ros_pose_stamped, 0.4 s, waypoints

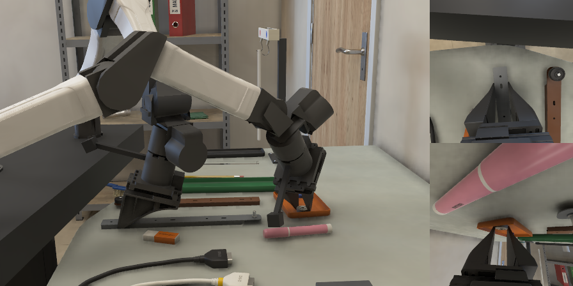R 573 75 17, 28 65 -71, -92 39 0, 24. L 238 -9 13, -26 -4 -96, -17 99 0, 26. Camera 528 -862 382, -13 96 -25, 99 13 -2
right_pose: {position: {x: 0.5729, y: 0.0746, z: 0.0172}, orientation: {x: -0.511, y: 0.771, z: 0.208, w: 0.318}}
right_gripper: {position: 0.0239}
left_pose: {position: {x: 0.2376, y: -0.0093, z: 0.0134}, orientation: {x: 0.082, y: -0.987, z: 0.011, w: 0.134}}
left_gripper: {position: 0.0258}

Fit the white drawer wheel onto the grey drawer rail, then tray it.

right_pose: {position: {x: 0.5689, y: 0.0741, z: 0.0172}, orientation: {x: -0.513, y: 0.773, z: 0.207, w: 0.311}}
right_gripper: {position: 0.0189}
left_pose: {position: {x: 0.2354, y: -0.0076, z: 0.0154}, orientation: {x: 0.081, y: -0.988, z: 0.006, w: 0.133}}
left_gripper: {position: 0.0208}
